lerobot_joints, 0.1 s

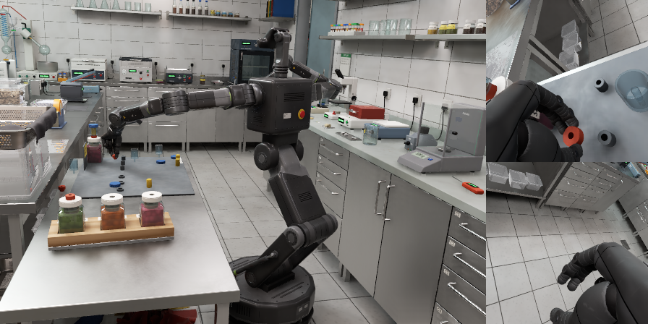R joints 81 80 -51 119 -92 83 -155, 397 -336 304, 0 0 -100, 97 25 0, 30, tips 15 25 125, 24 69 126, 6 69 125, -10 40 66, -21 39 60. L joints 69 85 -86 69 116 -40 -36, 431 627 60, 0 1 -100, -99 11 0, 18, tips 15 -27 124, 24 -60 126, 6 -60 125, -10 -42 57, -22 -41 52. Torso joints 339. Base. Camera -1392 1543 585, 70 -67 -26, -68 -73 5
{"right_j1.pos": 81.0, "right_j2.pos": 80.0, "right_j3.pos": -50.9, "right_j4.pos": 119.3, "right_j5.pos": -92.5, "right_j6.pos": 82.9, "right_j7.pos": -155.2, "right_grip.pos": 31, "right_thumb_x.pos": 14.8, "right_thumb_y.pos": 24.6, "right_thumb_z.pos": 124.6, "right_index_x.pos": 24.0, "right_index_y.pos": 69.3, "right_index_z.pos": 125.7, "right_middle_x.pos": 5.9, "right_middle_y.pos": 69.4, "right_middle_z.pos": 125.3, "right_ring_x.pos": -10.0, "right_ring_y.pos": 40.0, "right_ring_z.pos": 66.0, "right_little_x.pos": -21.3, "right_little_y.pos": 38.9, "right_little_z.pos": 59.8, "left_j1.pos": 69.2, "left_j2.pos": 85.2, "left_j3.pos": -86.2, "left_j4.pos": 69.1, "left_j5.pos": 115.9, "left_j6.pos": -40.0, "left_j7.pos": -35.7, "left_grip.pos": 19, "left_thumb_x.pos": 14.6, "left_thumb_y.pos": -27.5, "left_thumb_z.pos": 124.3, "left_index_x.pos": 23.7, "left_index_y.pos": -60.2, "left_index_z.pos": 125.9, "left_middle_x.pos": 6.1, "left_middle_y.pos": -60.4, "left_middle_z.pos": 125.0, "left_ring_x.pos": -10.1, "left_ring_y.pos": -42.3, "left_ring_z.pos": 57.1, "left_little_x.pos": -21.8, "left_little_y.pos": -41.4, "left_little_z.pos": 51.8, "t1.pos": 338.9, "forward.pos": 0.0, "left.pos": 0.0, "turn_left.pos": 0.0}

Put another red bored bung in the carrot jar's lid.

{"right_j1.pos": 81.0, "right_j2.pos": 80.0, "right_j3.pos": -50.9, "right_j4.pos": 119.3, "right_j5.pos": -92.5, "right_j6.pos": 82.9, "right_j7.pos": -155.2, "right_grip.pos": 31, "right_thumb_x.pos": 15.0, "right_thumb_y.pos": 24.3, "right_thumb_z.pos": 125.0, "right_index_x.pos": 24.0, "right_index_y.pos": 69.4, "right_index_z.pos": 125.7, "right_middle_x.pos": 5.8, "right_middle_y.pos": 69.5, "right_middle_z.pos": 125.4, "right_ring_x.pos": -10.3, "right_ring_y.pos": 40.8, "right_ring_z.pos": 65.3, "right_little_x.pos": -21.0, "right_little_y.pos": 38.9, "right_little_z.pos": 59.9, "left_j1.pos": 69.4, "left_j2.pos": 85.3, "left_j3.pos": -86.0, "left_j4.pos": 69.3, "left_j5.pos": 115.6, "left_j6.pos": -40.4, "left_j7.pos": -35.4, "left_grip.pos": 3, "left_thumb_x.pos": 14.6, "left_thumb_y.pos": -36.5, "left_thumb_z.pos": 122.3, "left_index_x.pos": 22.8, "left_index_y.pos": -55.5, "left_index_z.pos": 124.5, "left_middle_x.pos": 6.0, "left_middle_y.pos": -56.7, "left_middle_z.pos": 123.3, "left_ring_x.pos": -10.2, "left_ring_y.pos": -42.6, "left_ring_z.pos": 56.8, "left_little_x.pos": -21.6, "left_little_y.pos": -41.3, "left_little_z.pos": 51.5, "t1.pos": 338.8, "forward.pos": -0.1, "left.pos": 0.2, "turn_left.pos": 0.0}
